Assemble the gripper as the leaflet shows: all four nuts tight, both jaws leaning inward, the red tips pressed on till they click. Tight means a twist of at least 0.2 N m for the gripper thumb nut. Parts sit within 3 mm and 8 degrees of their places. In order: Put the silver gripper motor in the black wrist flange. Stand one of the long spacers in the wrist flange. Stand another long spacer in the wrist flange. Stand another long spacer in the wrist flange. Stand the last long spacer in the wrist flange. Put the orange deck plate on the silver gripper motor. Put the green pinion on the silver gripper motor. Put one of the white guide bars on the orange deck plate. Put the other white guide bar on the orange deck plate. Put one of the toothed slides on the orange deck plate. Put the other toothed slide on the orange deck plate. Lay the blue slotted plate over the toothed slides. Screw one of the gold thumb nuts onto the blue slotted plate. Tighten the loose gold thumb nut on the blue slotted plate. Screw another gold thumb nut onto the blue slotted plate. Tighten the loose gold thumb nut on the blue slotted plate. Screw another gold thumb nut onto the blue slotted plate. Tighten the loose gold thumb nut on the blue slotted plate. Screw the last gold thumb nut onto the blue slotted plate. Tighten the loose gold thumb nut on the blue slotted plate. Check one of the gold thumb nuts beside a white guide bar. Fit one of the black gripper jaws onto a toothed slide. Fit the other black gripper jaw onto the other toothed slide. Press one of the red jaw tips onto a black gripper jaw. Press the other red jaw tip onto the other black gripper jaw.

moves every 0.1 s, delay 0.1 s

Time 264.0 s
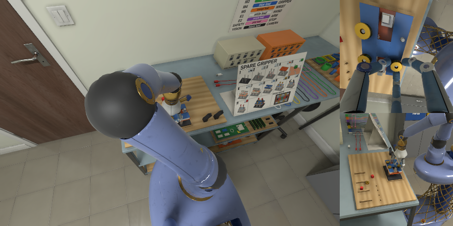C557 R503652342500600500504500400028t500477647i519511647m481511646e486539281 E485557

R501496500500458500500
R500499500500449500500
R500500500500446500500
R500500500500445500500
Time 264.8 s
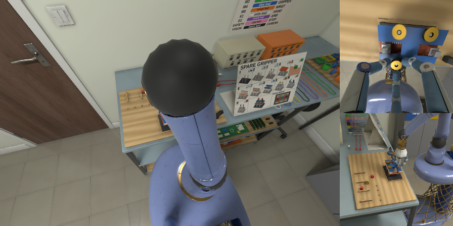C557 R503651342500600500600500505028t500477647i519511647m481511646e507530286 E485557

R500499500500446500500
R500499500500445500500
R500500500500445500500
R501500500500445500500
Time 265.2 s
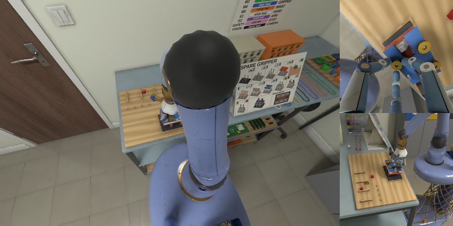C557 R503651342501600500563500577028t500477647i519511647m481511646e512529287 E485557

R500500500500445500500
R500500500500444500500
R500500500500444500500
R500500500499445500500
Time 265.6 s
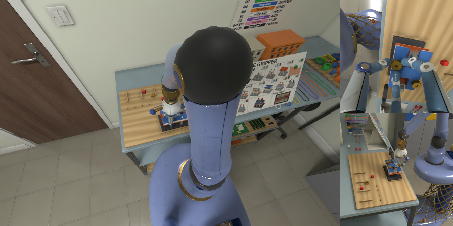C557 R503651342501600500483500599028t500477647i519511647m481511646e516528288 E485557

R500500500499446500500
R500500500500445500500
R500499500500444500500
R500499500500445500500
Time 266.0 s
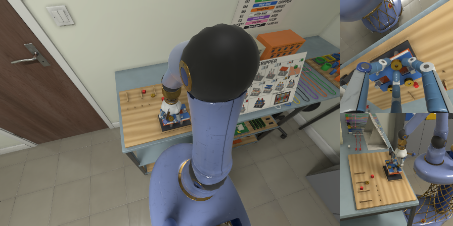C557 R503651342501600500416501554028t500477647i519511647m481511646e517528289 E485557

R500500501500445500500
R501500500500444500500
R500500500500444500500
R500500500500445500500
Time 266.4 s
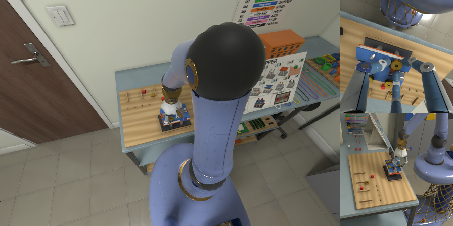C557 R503651342500600500404500472028t500477647i519511647m481511646e519528290 E485557

R500500500500446500500
R500500500500447500500
R500503500500454500500
R500505500500464500500
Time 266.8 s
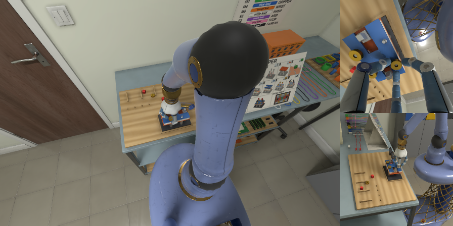C557 R503652342500600500451500413028t500477647i519511647m481511646e520528291 E485557

R500504500500480500500
R500501500500493500500
hold
hold
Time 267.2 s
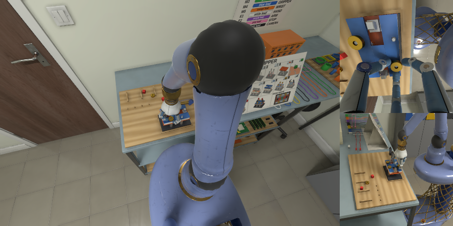C557 R503653342500600499468500405028t500477647i519511647m481511646e520528291 E485557

Rt500506499i496498500m504498500
hold
Rt500506500i495497500
Rt500499500i499500500
Rt500505497i493496496m506497497
Rt500511494i487492492m513493493
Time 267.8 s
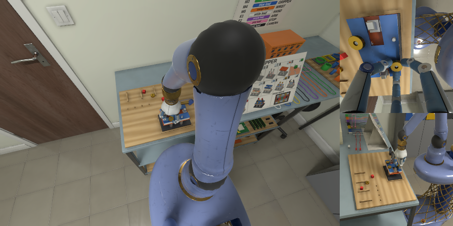C557 R503653342500600500468500405022t500481647i516510647m484509646e520528291 E485557

Rt500515493i482490489m517490490
Ri483490490
R500499500500508500500t500513494e496500498
R500499500500521500500
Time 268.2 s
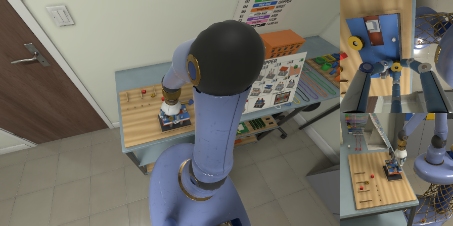C557 R503653342500600499463500407019t500483646i516509646m485509646e519528291 E485557

R500499499500534500500
R500499500500546500500
R500499500500552500500
R500499500500554500500
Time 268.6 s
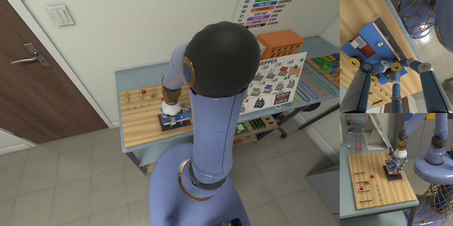C557 R503653342500600500414500448019t500483646i516508646m485509646e518528291 E485557

R500499500500555500500
R500500499500555500500
R500500499499554500500
R500499500499554500500e492501498
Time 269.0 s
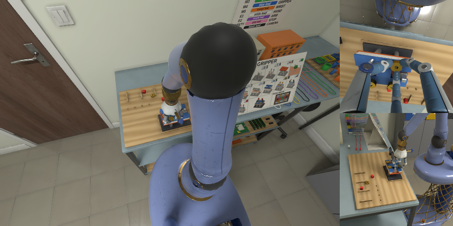C557 R503653342500600500404500528019t500483646i516508646m485509646e516529290 E485557

R500499500500555500500
R500500499500554500500i482492491
R500500500500555500500
R500499500500554500500
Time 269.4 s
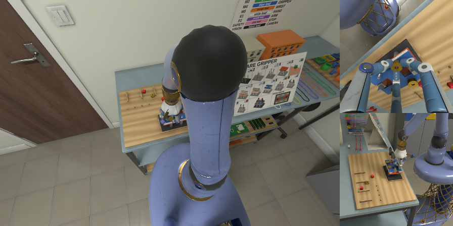C557 R503653342500600499457501590019t500483646i516509646m485509646e513529289 E485557

R500499500500554500500
R500500500500555500500e490501497
R500500500500555500500
R500500500500554500500
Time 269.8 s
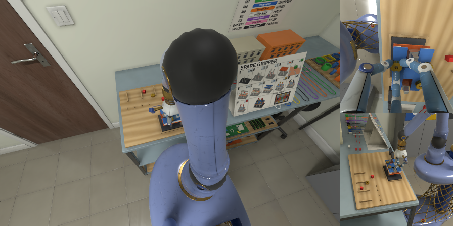C557 R503653342500600500537500593019t500483646i516509646m485509646e510530288 E485557

R500500500500554500500
R500500500500555499500
R500500500500555499500e482504495
R500500500500555500500
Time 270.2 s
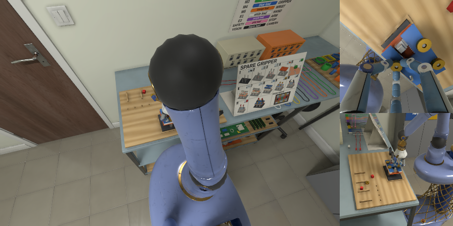C557 R503653342501600500594499535019t500483646i516509646m485509646e504531287 E485557

R500500500500554500500
R500500500500554500500e477508493
R500500499500553500500
R500500500500554500500
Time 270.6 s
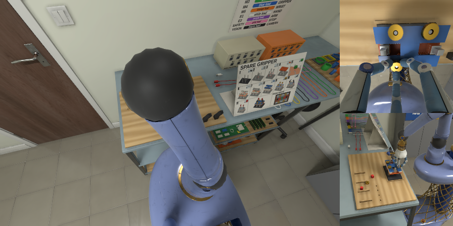C557 R503653342500600500589500454019t500483646i516509646m485509646e495534284 E485557

R500500500500554500500
R500499499500554500500
R500500499499549500500i482491490m515490491
R500500500499540500500
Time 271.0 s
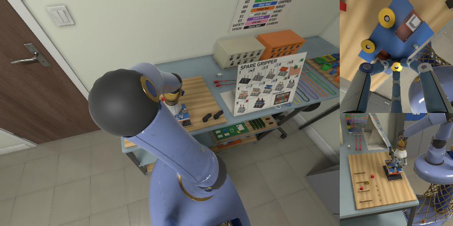C557 R503653342500600500529500404019t500483646i516509646m485508646e483541281 E485557

R500499500500527499500
R500499499500512499500
hold
hold
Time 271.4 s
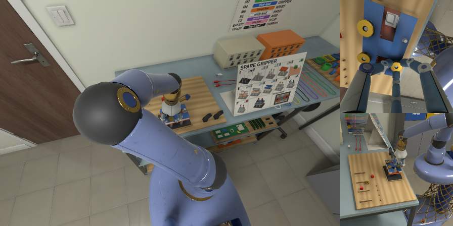C557 R503653342501600500505500400020t500482646i516509646m484508646e478544280 E485557

Rt500510495i486494493m512493494
Rt500504498i495498498m504498498
Rt500499500i501500500m499500500
R500500500t500499500i501501500m499501500
R500500500t500499500i501501500m499501500
Rt500498500i501501500m498501500
Ri501501500
Rm499500500
R500499500500498500500i501501500m500501500
R500497500500486500500t500499500m499501500
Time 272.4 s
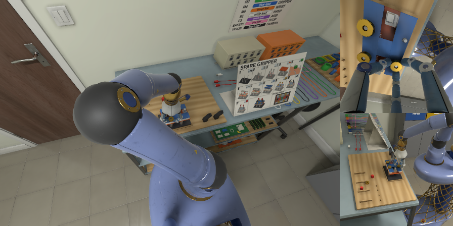C557 R503653342501600500505500400026t500478647i519510647m482510646e479543280 E485557

R501496500500472500500i501501500
R501497500500460501500
R500498501500451501500
R500499500500448500500
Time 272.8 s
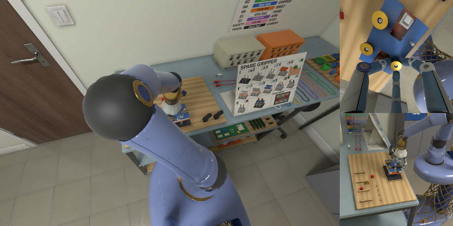C557 R503652342500600500551500414028t500478647i519511647m481511646e488537282 E485557

R500500500500447500500m500501501
R500500500500448500500
R500499500500447500500
R500499500500446500500
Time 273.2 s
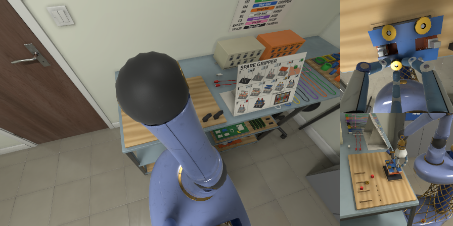C557 R503652342501600500598499478029t500478647i520511647m481512647e500532284 E485557

R500500500500448501500
R500500500500447501500
R500499500500446500500
R500499500500446500500
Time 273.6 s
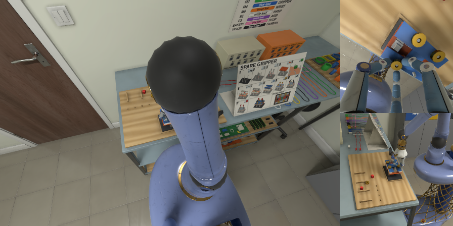C557 R503652342500600500583500556029t500478647i520511647m481512647e509530287 E485557

R500500500500448500500
R501500500500447500500
R500500500500446500500
R500500500500447500500
